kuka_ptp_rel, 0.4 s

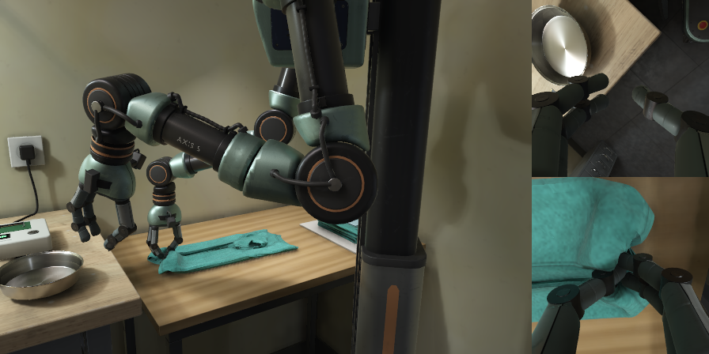R joints 8 -4 65 -3 -73 -38, 445 -201 33, 1 2 -100, 77 63 2, 0, tips 0 -3 145, 12 2 146, -12 8 146. L joints -20 10 132 17 -93 -4, 369 221 261, 31 -17 -94, -92 18 -34, 22, tips 0 20 145, 12 -19 147, -12 -19 146. Torso joints 909. Base. Camera -3 806 520, 16 -96 -24, -99 -17 1

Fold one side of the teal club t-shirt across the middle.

R: PTP_REL {A1 -6.33, A2 1.52, A3 15.33, A4 3.66, A5 -6.15, A6 -1.41}
L: PTP_REL {A1 0.09, A2 -0.11, A3 -0.09, A4 -0.08, A5 -0.05, A6 -0.08}
L: GRIP(22.7)
